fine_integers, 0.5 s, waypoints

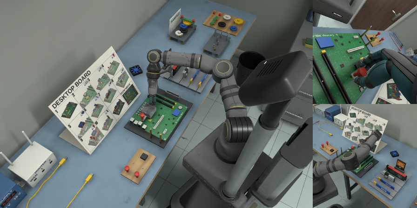R 476 84 74, 0 -1 -100, -60 80 -1, 25, tips 13 21 104, 21 58 106, 5 58 105. Base. Camera -167 651 1157, 45 -41 -79, -67 -74 0
47556,8433,7356,-9979,29774,-94,2478,1269,2085,10428,2056,5810,10554,491,5838,10522,0,0,0

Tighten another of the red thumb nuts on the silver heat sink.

47691,8581,7556,-18720,25257,-88,1348,1279,2723,10430,2003,5446,10481,490,5062,10529,8,8,1
